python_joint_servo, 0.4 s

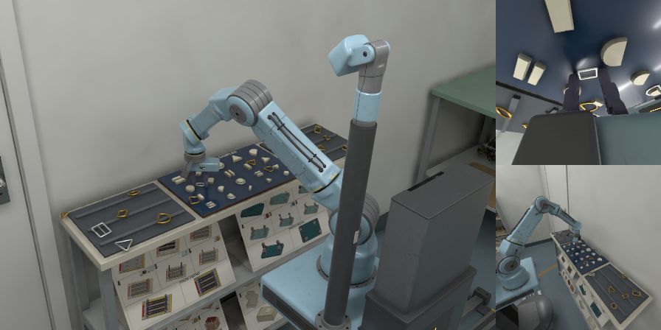R joints -27 46 -23 90 6 56 22, 613 123 865, -1 -1 -100, -66 -75 1, 28. Torso joints 478. Base. Camera -662 1002 1847, 65 -56 -51, -64 -77 3
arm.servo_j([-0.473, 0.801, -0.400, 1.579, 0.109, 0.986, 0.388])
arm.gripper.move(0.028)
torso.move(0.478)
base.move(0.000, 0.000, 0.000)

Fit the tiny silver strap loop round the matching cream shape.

arm.servo_j([-0.475, 0.795, -0.402, 1.577, 0.102, 0.995, 0.388])
arm.gripper.move(0.019)
